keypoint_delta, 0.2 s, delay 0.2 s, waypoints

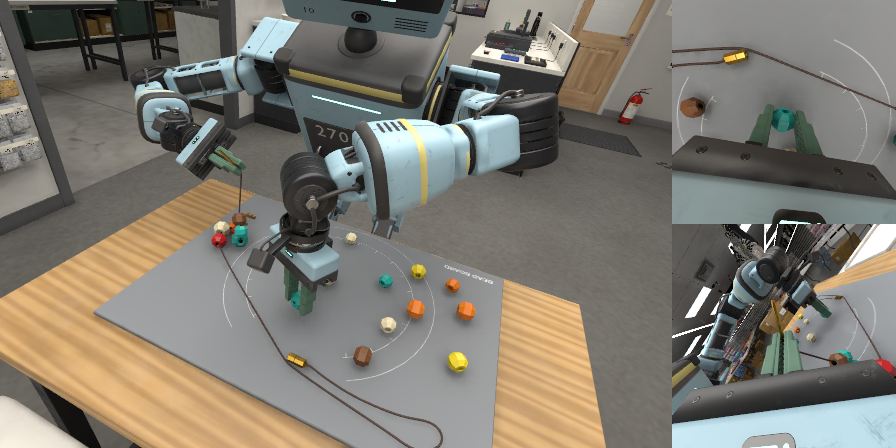R -150 314 622, 75 -1 -66, -51 64 -58, 4. L -10 437 419, 0 100 0, -65 0 76, 29. Base. Camera 475, 6 56 83, 99 -11 0

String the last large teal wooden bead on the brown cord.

R503501500498502498502496503 L501422560450486454411490498 B500500500
